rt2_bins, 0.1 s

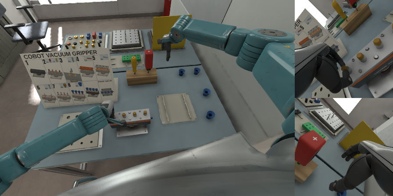R 646 -301 203, 0 2 -100, 99 -16 0, 74, tips 15 2 124, 24 91 126, 7 91 125. L 400 52 109, 0 0 -100, -99 17 0, 3, tips 18 -33 106, 18 -59 108, 6 -44 66. Base. Head -17 56. Camera 88 -21 673, 53 -17 -83, -30 -96 0

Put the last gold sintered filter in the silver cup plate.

0 128 128 128 128 128 128 57 128 128 128 128 128 128 128 128 128 128 128 128 128 128 128 254 127 128 129 128 129 128 128 128 128 128 128 128 128 128
